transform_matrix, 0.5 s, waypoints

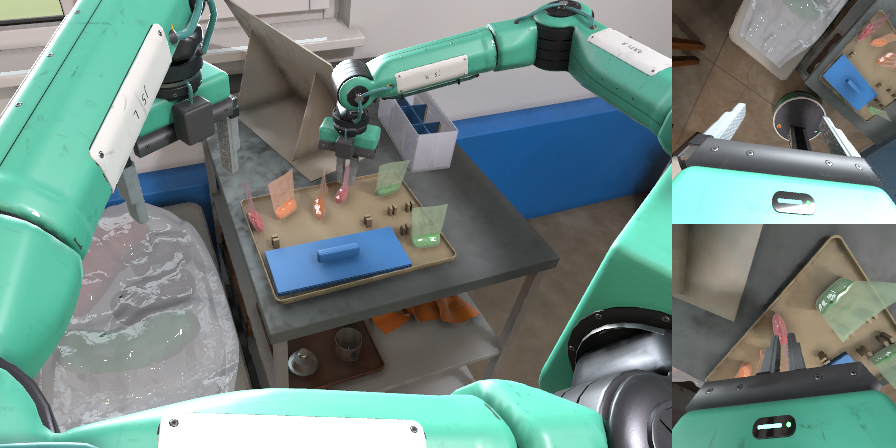R 663 -172 858, 0 0 -100, -90 -44 0, 12. L 539 267 1159, 0 0 -100, 0 -100 0, 110. Base. Camera 127 510 1530, 46 -57 -68, -75 -66 5
right matrix: 0.437 -0.900 0.001 0.663 -0.900 -0.437 -0.002 -0.172 0.002 0.000 -1.000 0.858; gripper: 0.012
left matrix: 1.000 0.000 -0.003 0.539 0.000 -1.000 0.001 0.267 -0.003 -0.001 -1.000 1.159; gripper: 0.110
base: 0.000 0.000 0.000

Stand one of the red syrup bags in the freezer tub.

right matrix: 0.437 -0.900 0.005 0.663 -0.900 -0.437 0.000 -0.172 0.003 -0.004 -1.000 0.855; gripper: 0.004
left matrix: 1.000 0.001 -0.001 0.538 0.001 -1.000 0.001 0.267 -0.001 -0.001 -1.000 1.159
